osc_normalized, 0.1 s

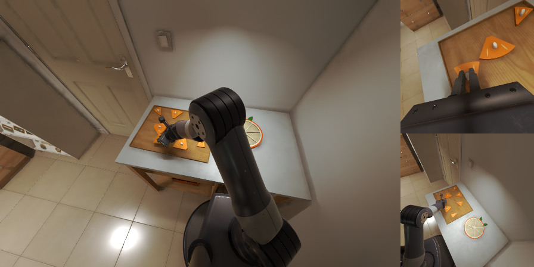R 310 554 61, 1 69 -72, 100 -1 0, 11. Base. Camera 8 183 699, 54 22 -81, 38 -92 0

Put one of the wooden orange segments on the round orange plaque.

[0.092, -0.131, 0.046, -0.017, 0.008, -0.157, 0.99, 0.000, 0.000, 0.000]
